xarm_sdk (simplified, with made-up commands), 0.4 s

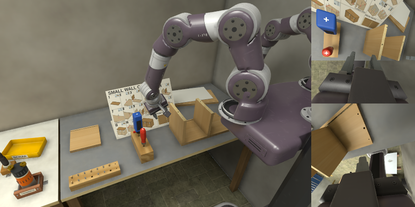R 396 -168 963, -10 32 -94, -30 -91 -28, 0. L 410 309 1066, 34 -36 -87, -4 -93 37, 48. Base. Camera -292 619 1659, 76 -31 -57, -39 -92 -2
right.set_servo_cartesian([395.7, -168.5, 962.9, -163.6, 11.1, -15.1])
right.set_gripper_position(0)
left.set_servo_cartesian([410.0, 309.2, 1065.6, 156.8, -18.9, 5.7])
left.set_gripper_position(434)
base.move(0.0, 0.0, 0.0)

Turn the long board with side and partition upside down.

right.set_servo_cartesian([396.2, -167.2, 963.0, -163.7, 11.1, -15.1])
left.set_servo_cartesian([410.6, 309.9, 1064.9, 156.8, -18.9, 5.8])
base.move(-10.8, -75.4, 0.0)
